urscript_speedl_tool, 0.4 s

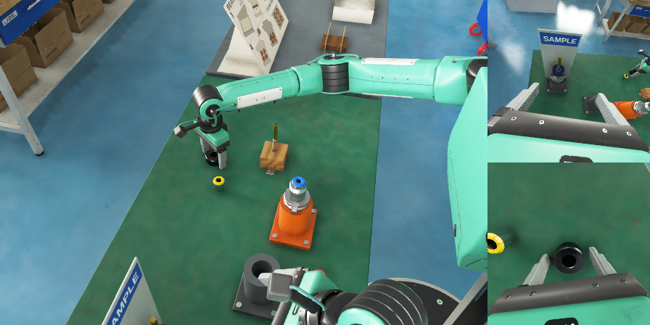R -107 925 893, 1 100 0, -62 0 79, 76. L -1 581 251, -65 68 33, 43 -3 90, 110. Base. Camera 943, -1 73 68, 100 2 0

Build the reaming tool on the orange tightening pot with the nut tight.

speedl(in_tool([-0.002, 0.000, 0.001, 0.00, -0.01, 0.00]), a=5) # right
rq_move(156) # right
speedl(in_tool([0.000, 0.000, 0.000, 0.00, 0.00, 0.00]), a=5) # left
rq_move(0) # left
set_base([0.000, 0.000, 0.000])
